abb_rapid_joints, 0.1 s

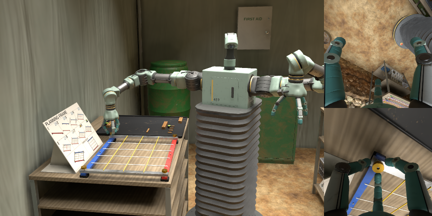R joints 69 94 -87 84 -112 87 34, 305 -662 60, 0 0 -100, -34 94 0, 36, tips 0 -26 146, 23 13 147, -23 13 146. L joints 119 72 -91 107 -132 148 -111, 382 415 328, 0 0 -100, 0 -100 0, 142, tips 0 82 147, 71 -41 147, -71 -41 147. Torso joints 355. Base. Camera 1870 638 743, -83 -49 -26, -51 86 -2
T_ROB_R: MoveAbsJ [69.4,93.7,-86.8,83.5,-111.9,86.9,34.1], vmax, fine, tool0;
T_ROB_R: g_MoveTo 36.3;
T_ROB_R: Set_thumb [0.0,-26.1,146.1];
T_ROB_R: Set_index [22.7,13.0,146.5];
T_ROB_R: Set_middle [-22.7,13.0,146.4];
T_ROB_L: MoveAbsJ [119.4,71.6,-90.8,107.2,-132.4,148.1,-111.0], vmax, fine, tool0;
T_ROB_L: g_MoveTo 142.1;
T_ROB_L: Set_thumb [0.0,82.0,146.6];
T_ROB_L: Set_index [71.1,-41.1,146.5];
T_ROB_L: Set_middle [-71.1,-41.0,146.5];
Set_torso [354.8];
Set_base [0.0,0.0,0.0];

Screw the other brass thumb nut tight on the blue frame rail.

T_ROB_R: MoveAbsJ [67.2,93.6,-84.8,83.5,-111.6,86.5,-6.0], vmax, fine, tool0;
T_ROB_R: g_MoveTo 36.6;
T_ROB_R: Set_thumb [0.0,-25.5,146.2];
T_ROB_R: Set_index [23.1,13.1,146.6];
T_ROB_R: Set_middle [-22.8,13.2,146.3];
Set_base [0.1,0.0,0.0];
